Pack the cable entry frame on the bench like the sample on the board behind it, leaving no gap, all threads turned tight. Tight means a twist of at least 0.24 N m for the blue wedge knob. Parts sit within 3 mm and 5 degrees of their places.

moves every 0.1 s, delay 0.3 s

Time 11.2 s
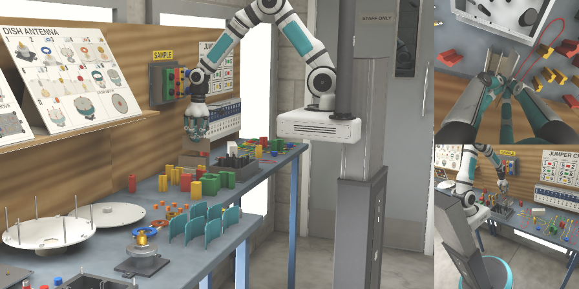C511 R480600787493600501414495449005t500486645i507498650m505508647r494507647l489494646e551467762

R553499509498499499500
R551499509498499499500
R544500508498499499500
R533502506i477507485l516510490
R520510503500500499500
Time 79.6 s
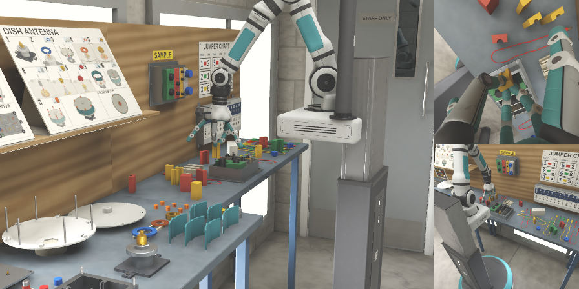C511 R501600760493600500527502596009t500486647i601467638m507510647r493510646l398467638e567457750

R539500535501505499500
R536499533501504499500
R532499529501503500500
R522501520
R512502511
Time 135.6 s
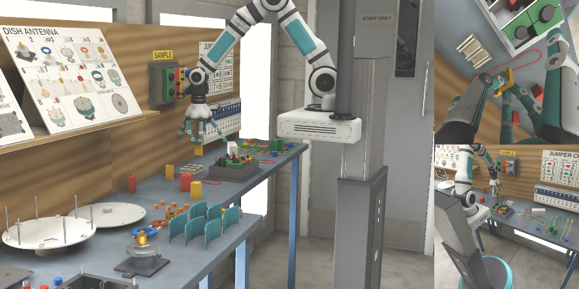C511 R483600769499600500462500407009t500487647i599468640m507510647r493510647l402469640e553464755

R536499531i499500500
R531500527500501500500
R521501518
R512502510
R505503504
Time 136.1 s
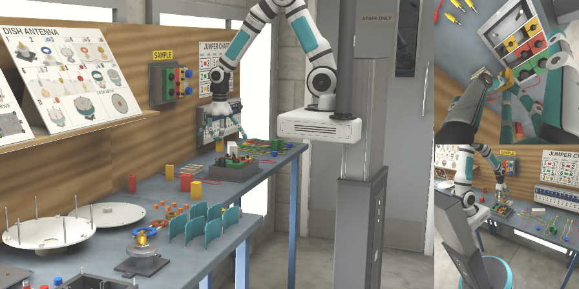C511 R504600788500600500461500408009t500487647i599468640m507510647r493510647l402469640e564459761

R502505501
R501504500501500500500
hold
R501500500
hold
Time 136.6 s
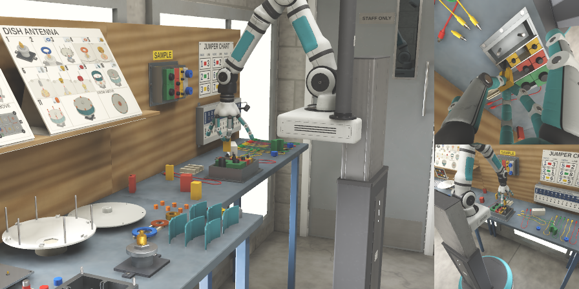C511 R510602793500600499460499408009t500487647i598468640m507510647r493510647l402469640e566459763

hold
hold
R501501499500501500500
R501503499500502500500
R501506500
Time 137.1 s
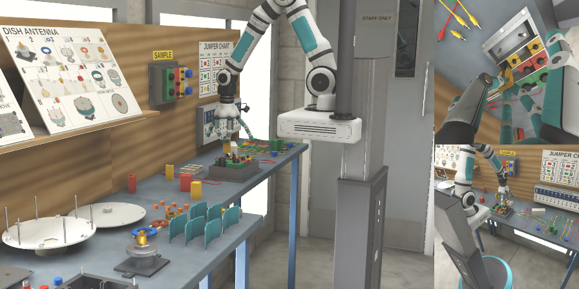C511 R509602793500600500460500408009t500487647i598468640m507510647r493510647l402469640e565459763

R502508500
R502510500
R501510500
R501512500
R501514500
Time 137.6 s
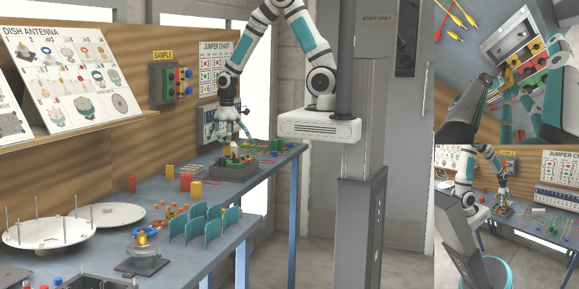C511 R509606793500600500458500409009t500487647i598468640m507510647r493510647l402469640e563461764

R501513500
R502511500
R502506501
hold
hold
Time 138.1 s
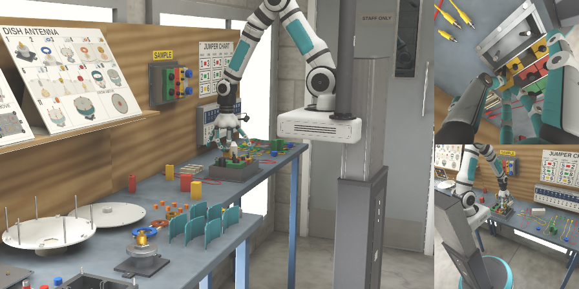C511 R509613793500600500458500409009t500487647i598468640m507510647r493510647l402469640e558464767

R501500500m497496498
Rt500502498i504499498m499498498r501498498l496499498
Rt500498499i509497494m501502499r498502499l490497493
Rt500496500i512496491m503505500r497505500l488496491
Rt500496500i512496491m504505500r496505500l489496491
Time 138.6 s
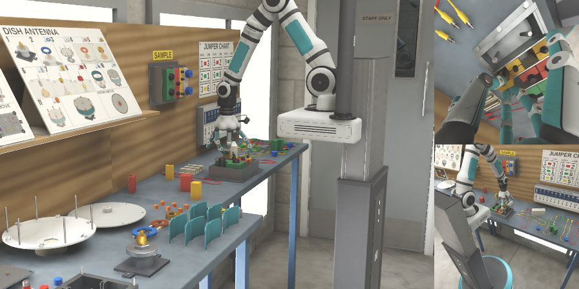C511 R509615793500600500458500409009t500487647i598468640m507510647r493510647l402469640e557465768

R501498501t500496501r497504501
R502492502t500498500
R504485504500502500500t500498500m501502500r499502500
R509487512500505500500t500498500m501502500r499502500
R515493523500508500500
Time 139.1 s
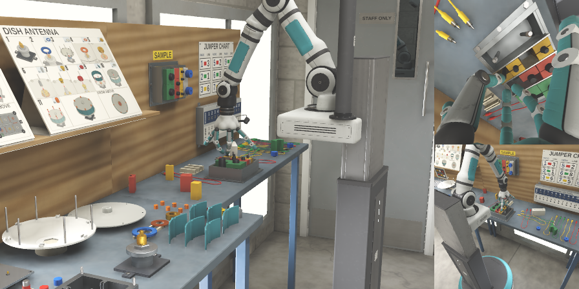C511 R509614793500600500458500409020t500482647i612463630m511515646r489515646l388464630e557465768

R522498536500513500500r499501500
R527500545500518500500
R529501547500522500500
R529501547500525500500
R529501547500527500500
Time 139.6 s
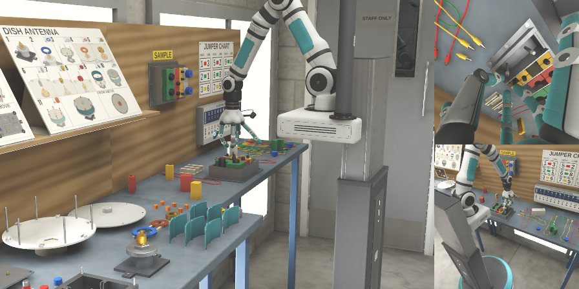C511 R515610803500600500447500415025t500479647i612463629m512517646r488517646l388464630e562463771

R529500547501528500500
R529501547501529499500
R529500547500531499500
R528501547500531500500
R528501547501531500500
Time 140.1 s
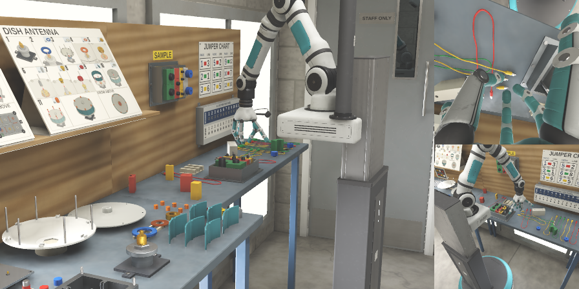C511 R532611832499600500411499454025t500479647i612463629m512517646r488517646l388464630e569465783

R529500546501531499500
R529500546500531499500
R528501547501531500500
R528501547501529500500
R528500546501527500500
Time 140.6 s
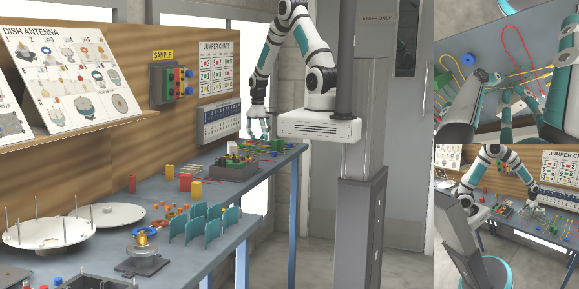C511 R547611858500600499401500512025t500479647i613463629m512517646r488517646l388464630e575471796

R528500546501526500500
R528500546500524500500
R528500545500521500500
R524501539501516499500
R519501530501511499500
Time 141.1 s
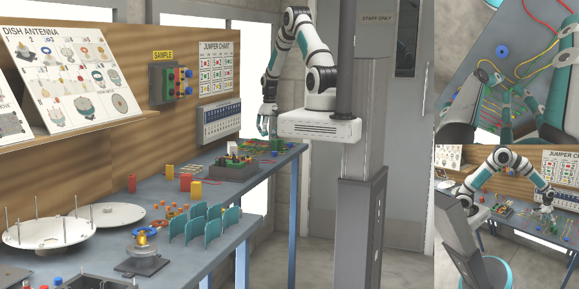C511 R562612884500600499421500562025t500479647i613463629m512517646r488517646l388464630e581481809

R512505519501507500500
R507508509501504500500
R502509503
R500507500
hold
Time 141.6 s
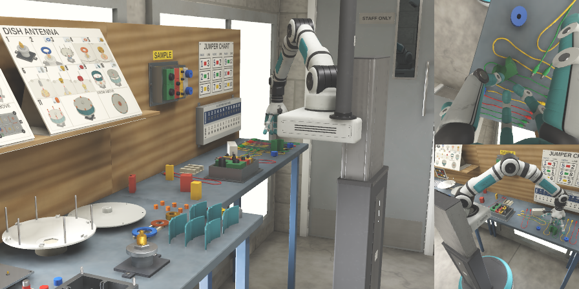C511 R573614902500600499438501579025t500479647i613463629m512517646r488517646l388464630e587492819

hold
hold
hold
hold
R500499497
hold
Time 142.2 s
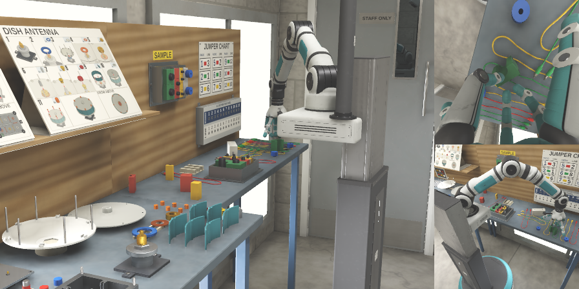C511 R573617902500600500439500579025t500479647i613463629m512517646r488517646l388464630e587495821

hold
R500498499
hold
R500499499
R500503498
R500508498501501500500
R500510498
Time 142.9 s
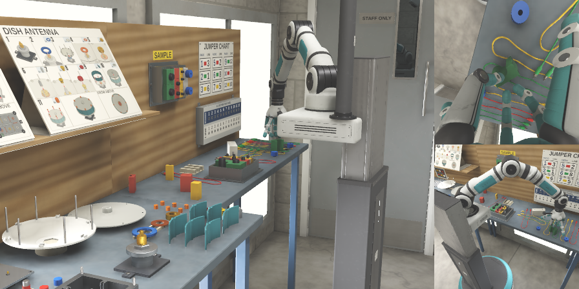C511 R573617902500600500439500579025t500479647i613463629m512517646r488517646l388464630e586494820

R500510499t500501500r501499500
R501507499t500505500m498497500r503496500
R501504498
Rt500505500m498497500r503496500
Rt500505500m497496500r503496500
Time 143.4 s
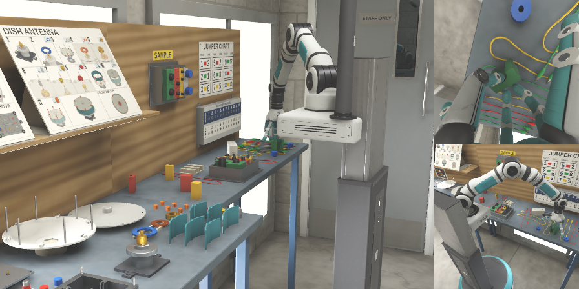C511 R572622902500600500439500579025t500480647i613463629m512517646r488516646l388464630e586496822

Rt500500499
Rt500500499m497496500r500500499
Rt500505498i499501501m499498499r502497498
R500498499t500508497i495502505m499498498r502496497l505502504
R500489499i494502505m500499498r502496498l506502505
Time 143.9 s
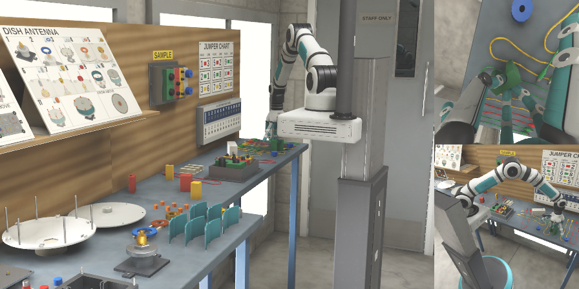C511 R573623901500600501439500579016t500484647i613463629m509513647r491513647l388464630e586497822

R501477499t500506497i494502505m499497498l506502505
R501465499i494502505l506502505
R500458498i494502505r501495498l506502505
R499460496i494502504l506502504
R497467493i497501502m500497498l505502503
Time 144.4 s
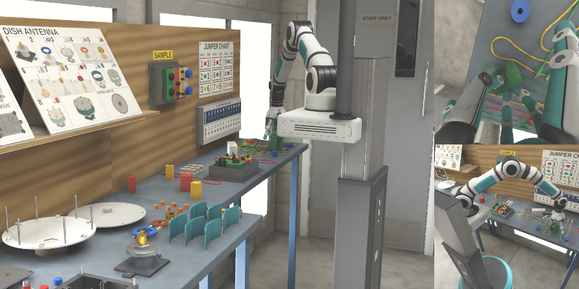C511 R573617902500600501439500579014t500485647i606466635m509513646r492513647l393466634e586494821

R492478484499497500500
R487488473499493500500i497501502l503501502
R482494462500489500500
R477497455500486500500
R475499451500483500500
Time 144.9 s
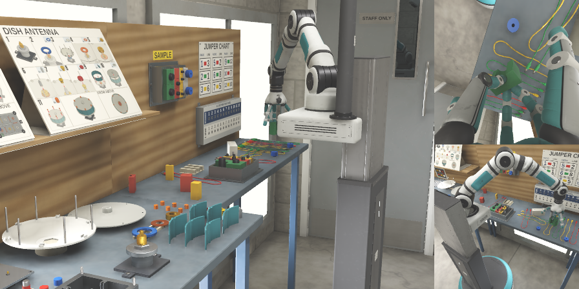C511 R570600897500600500437500577014t500485647i601467639m509513646r492513647l401468640e587484813

R475499451500481500500
R476498451499479500500
R476498452499478500500
R476499452500477501500
R476499452500476501500
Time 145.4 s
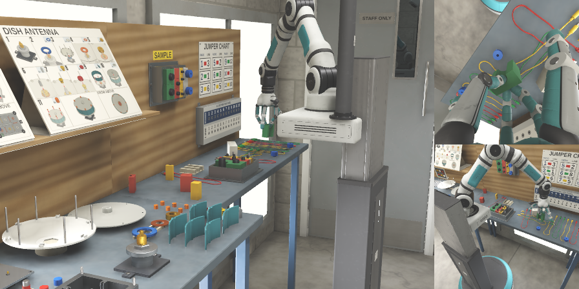C511 R557600872500600501416500555014t500485647i598468641m509513646r492513647l403469641e582471800

R476499451499475500500m501497499r500495498
R475499452499474500500
R475498452499473500500
R476498452500474500500
R477499452500474500500
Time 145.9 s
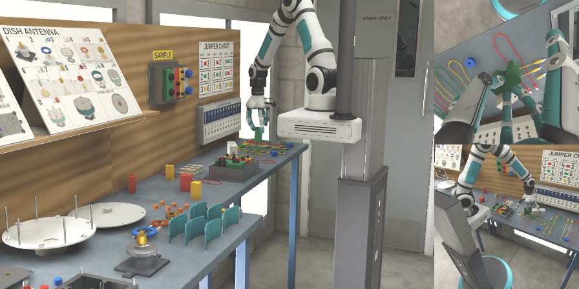C511 R543600846500600501401500511014t500485647i598468641m509513646r492512647l403469641e578463786

R477499452499474500500
R476499453499474501500
R476499452499475501500
R476499452499476500500
R476499453499476500500
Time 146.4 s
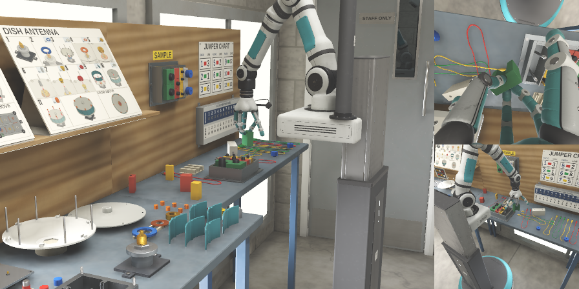C511 R530599819500600501408501462014t500485647i598468641m509513646r492512647l403469641e575459773

R475499453499477501500
R475499453500479501500
R476499453500481500500
R477499453499483500500
R478499456499486501500
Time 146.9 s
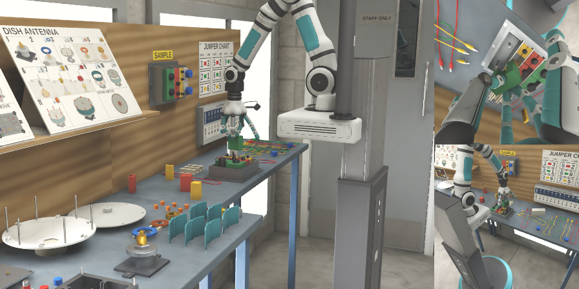C511 R516600793500600501434500425014t500485647i598468641m509513646r492512647l403469641e571457762

R480499461499488501500
R486500473499492500500
R492501486
R498503495499499501500
R500504499
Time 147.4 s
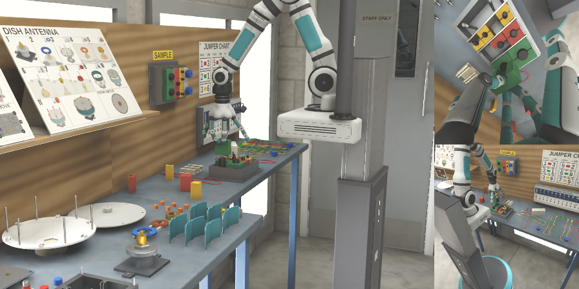C511 R504600769500600501458501409014t500485647i598468641m509513646r492512647l403469641e566457754

R501503501
R501502501
Rt500506497m501498500r499495498
hold
hold
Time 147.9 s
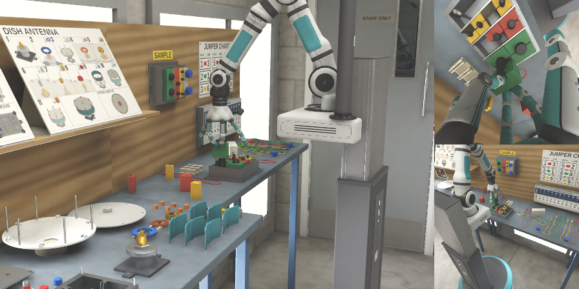C511 R502602767500600500460500408014t500485647i598468641m509513646r492512647l403469641e563458753

hold
hold
R502499502
R503499502
hold
hold
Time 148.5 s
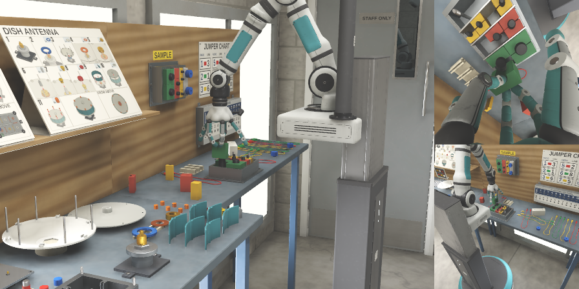C511 R502602766500600500460500408015t500485647i598468641m509513646r491512647l403469641e563459753

R502501501501498499500
R502503501502497498500
R501506500502498499500
R501508500501499500500m500497499r501496499
R502509501
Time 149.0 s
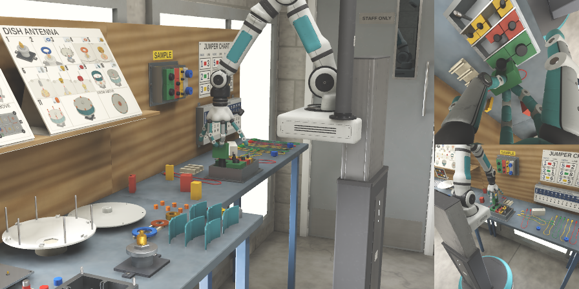C511 R503602767500600501461501408015t500485647i598468641m509513646r491512646l403469641e563459753

R502510501
R502513500
R501514500
R501514501
R501511501
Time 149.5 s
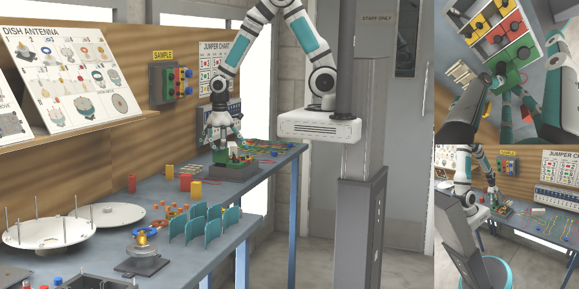C511 R503608767501600502463503407015t500485647i598468641m509513646r491512647l403469641e559461754

R502506500
hold
hold
hold
R502500501t500503499m500498500r500497499
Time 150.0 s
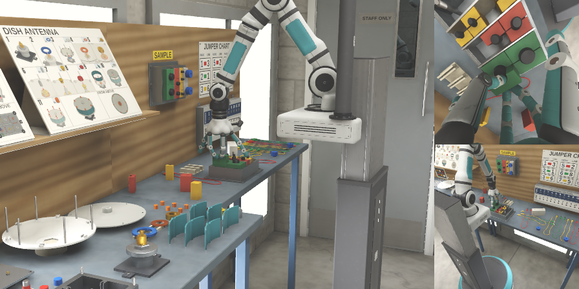C511 R502614767501600502463503407015t500485647i598468641m509513646r491512647l403469641e553464755

Rt500499500m499500500r500499500
R501500501m500501500r499500500
Rm501501500r499501500
Rt500499500
R501498500m502501500r499501500
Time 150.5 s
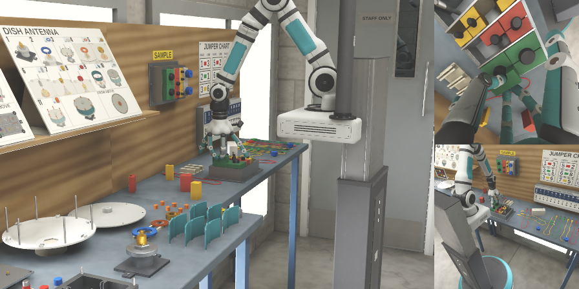C511 R503615767501600502463503407016t500484647i598468641m509514647r491513647l403469641e553464755

R500491500500499500500t500495500i505498497m503503500r497503500l495498497
R497485499500496501500t500499500i510497493m501500500r499501500l490497493
R488487497500489502500t500496499i511497492m502503500r498503499l488496491
R478494496501481502500t500495499i507498494m503505500r497505499l490497492
R469500495502471502500t500492500i506498494m504507500r495506500l493497494
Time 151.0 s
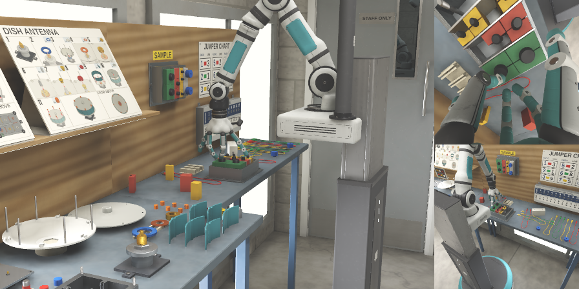C511 R502612767501600502464503407022t500482647i601467639m511516647r489515647l401468640e554464755

R465502494503463503500t500494500i504498496m503505500r496505500
R466502494503460504500
R469502495504460504500i502499498l499500499
R470502495505461504500i501500499l499500499
R470502494506461503500
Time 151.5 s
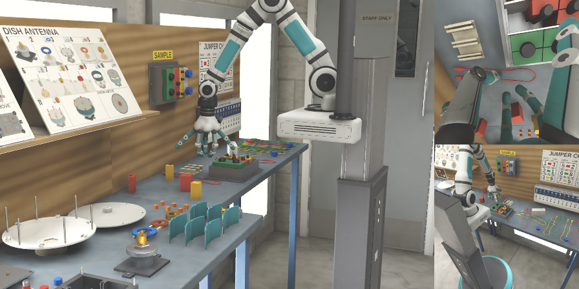C511 R487611764495600505514505401036t500474647i611464631m515522647r485521647l388463630e550466753

R468502494507460503500
R467503494507461503500
R467503495507465502500
R468504495507471502500
R475506498504481502500
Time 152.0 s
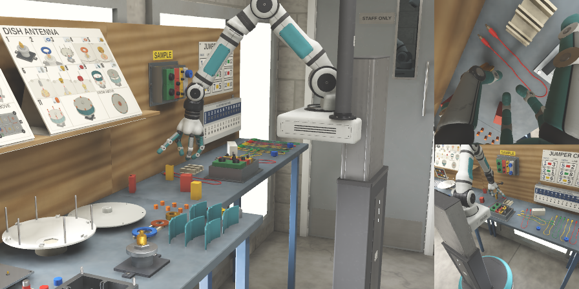C511 R468613761485599508578517439037t500473646i612464629m515522647r484521647l387463629e543471751

R484508501502492501500
R493508503501498501500
R499507501
R501503501
hold
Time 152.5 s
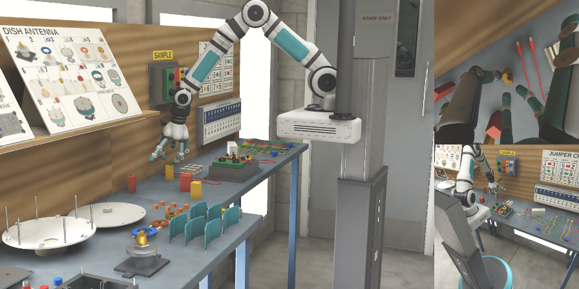C511 R454617759480597510594522474037t500473646i613464629m515522647r484521647l387463629e535478749

hold
hold
R502504500
R501510500500501500500
R501512501
R501511501t500501500m499498500r501499500
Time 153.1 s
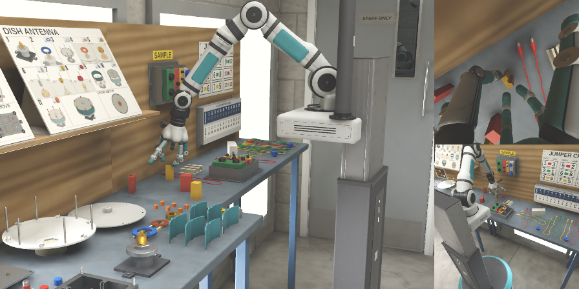C511 R454618760479597510594523474037t500473646i613464629m515522647r484521647l387463629e533480750

R501507500t500505500m497496500r503496500
R501503500
R501500500t500505500m497496500r503496500
Rt500505500m497495500r503496500
Rt500503498i499500501m498497498r502498498l501500501
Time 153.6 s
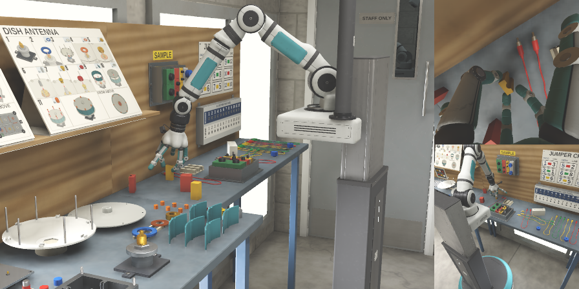C511 R454624760480597510594522473035t500475646i613464629m515521647r485521647l387463629e531483750

Rt500504498i495501504r502497498l506502505
Rt500504497i494502505m498497497
R501497501t500503498i494502505l506502505
R501488501i494502504l506502505
R503478500i495502504m497498499l506502505
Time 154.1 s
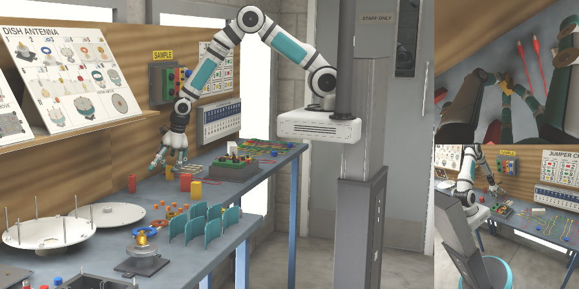C511 R454625760480597510594522473028t500478646i610464631m513518647r487518647l390464631e530484750

R508472497i495502504l506502504
R514471495r503498498l505502504
R520468492i496501503
R524467491499501500500i496501503l503501502
R526472497498506500500l501500500
